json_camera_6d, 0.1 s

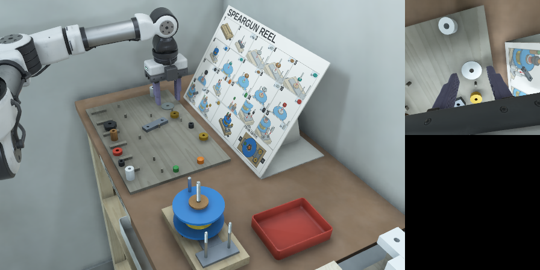R -100 -107 1189, 0 81 58, 89 -27 37, 49. Base. Camera 1503, 0 -81 -58
{"arm": {"position": [-0.100, -0.107, 1.189], "rotation": [-0.455, -0.519, 0.724, 0.890, -0.266, 0.369], "gripper": 0.049}, "base": [0.000, 0.000, 0.000]}

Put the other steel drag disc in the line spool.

{"arm": {"position": [-0.100, -0.094, 1.199], "rotation": [-0.455, -0.521, 0.722, 0.890, -0.268, 0.368], "gripper": 0.049}, "base": [0.000, 0.000, 0.000]}
